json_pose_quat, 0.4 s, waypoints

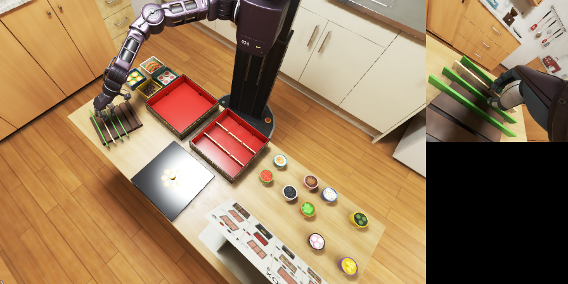R 661 -420 70, 8 -5 -100, 87 -49 9, 17, tips 13 24 105, 20 54 105, 5 54 106, -8 33 56, -18 33 50. Base. Camera 953 211 879, -42 -19 -89, -45 89 2
{"arm": {"position": [0.661, -0.420, 0.070], "rotation": [0.041, 0.862, 0.505, 0.022], "gripper": 0.017, "thumb": [0.013, 0.024, 0.105], "index": [0.020, 0.054, 0.105], "middle": [0.005, 0.054, 0.106], "ring": [-0.008, 0.033, 0.056], "little": [-0.018, 0.033, 0.050]}, "base": [0.000, 0.000, 0.000]}

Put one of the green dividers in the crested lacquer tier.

{"arm": {"position": [0.660, -0.419, 0.032], "rotation": [0.035, 0.864, 0.502, 0.023], "middle": [0.005, 0.055, 0.106]}}
